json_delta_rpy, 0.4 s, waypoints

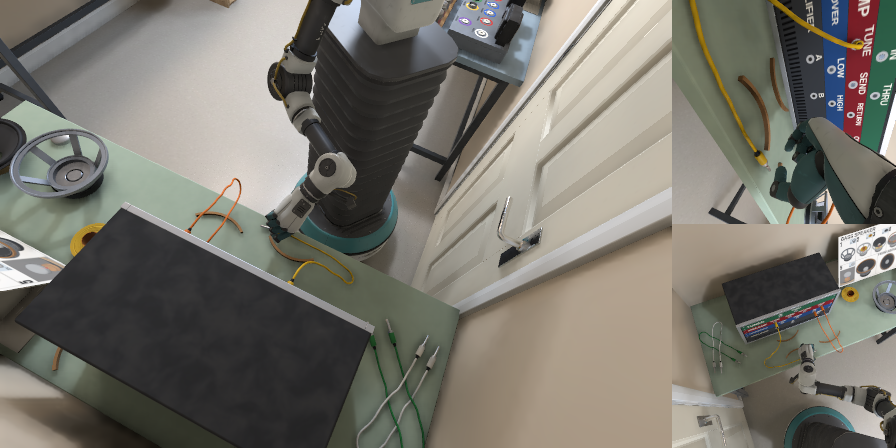R 276 -490 847, -45 -44 -78, 70 -72 0, 13, tips 18 27 106, 17 67 107, 7 43 74, -10 40 66, -21 39 59. Base. Camera 656 -627 1632, -35 32 -88, 48 87 12

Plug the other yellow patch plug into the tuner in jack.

{"arm": {"position": {"x": -5.7, "y": 2.4, "z": -46.6}, "rotation": {"roll": -0.5, "pitch": 0.6, "yaw": 0.1}, "thumb": {"thumb_x": 0.0, "thumb_y": 1.0, "thumb_z": 0.0}, "index": {"index_x": 0.0, "index_y": -1.0, "index_z": 0.0}, "middle": {"middle_x": 0.0, "middle_y": 0.0, "middle_z": 0.1}, "ring": {"ring_x": -0.1, "ring_y": -0.1, "ring_z": 0.0}, "little": {"little_x": 0.3, "little_y": 0.0, "little_z": 0.0}}}
